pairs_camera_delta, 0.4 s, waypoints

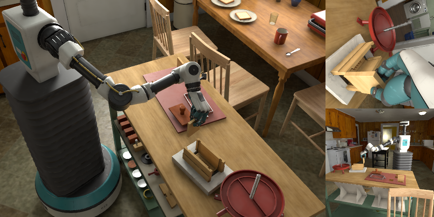R 138 59 1432, -32 84 43, 72 51 -47, 8, tips 16 33 125, 24 56 126, 7 55 126, -10 42 58, -22 41 52. Base. Camera 1244, 1 -72 -69

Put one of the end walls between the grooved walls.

position x=-1 y=+48 z=-12 rotation rx=-0.2 ry=+4.2 rz=+3.9 grip=-8 thumb thumb_x=+0 thumb_y=+9 thumb_z=-3 index index_x=-1 index_y=-4 index_z=-1 middle middle_x=-1 middle_y=-5 middle_z=-2 ring ring_x=+0 ring_y=+0 ring_z=+0 little little_x=+1 little_y=-1 little_z=+1 | base forward=+0 left=+0 turn_left=+0.0
